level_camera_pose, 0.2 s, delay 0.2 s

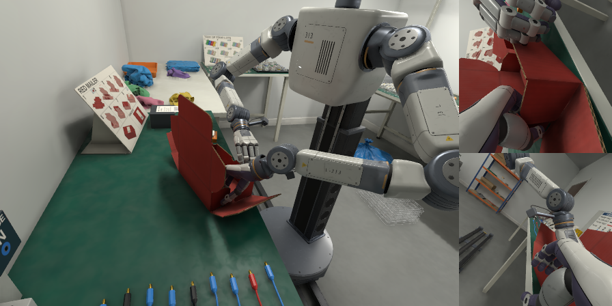R 104 461 667, 9 86 -49, 16 -50 -85, 44, tips 15 18 124, 21 76 125, 4 76 125, -12 77 122, -27 79 109. L 9 470 512, -49 80 -36, 57 -2 -82, 0, tips 14 -40 124, 21 -53 125, 4 -52 125, -12 -51 121, -28 -50 109. Base. Camera 496, 3 52 85, 100 -6 0
R526615417509586451516450415044t500500500i500500500m500500500r500500500l500500500 L502618378451580464557498418000t500500500i500500500m500500500r500500500l500500500 B500500500

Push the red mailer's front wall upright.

R526616417509587451516450415044r500499500l499500500 L502620377442562447563493422000t503485495i500510495m500506497r500501499l502501499
